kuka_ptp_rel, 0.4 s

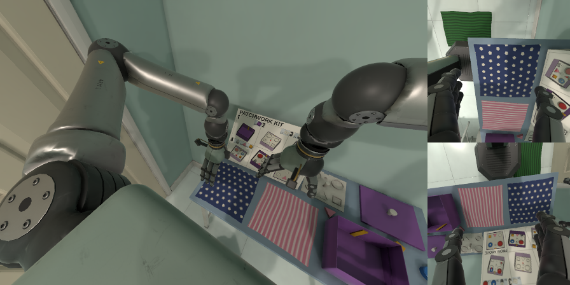R joints 122 17 -104 118 -71 25 102, 410 -25 1099, 0 0 -100, 0 100 0, 126, tips 0 -75 145, 23 74 147, 0 74 147, -23 74 147. L joints 108 49 -117 128 -70 3 -14, 408 214 965, -2 -5 -100, 100 -2 -2, 126, tips 0 76 145, 23 -74 147, 0 -74 147, -23 -74 147. Torso joints 783. Base. Head 33 49. Camera 121 44 1507, 55 36 -75, 54 -84 0

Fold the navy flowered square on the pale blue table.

R: PTP_REL {A1 0.12, A2 0.02, A3 0.07, A4 -0.04, A5 -0.06, A6 0.16, A7 -0.04}
L: PTP_REL {A1 2.28, A2 -1.60, A3 -2.30, A4 0.28, A5 -0.05, A6 -0.48, A7 2.61}
SET_torso({t1 -1.2})
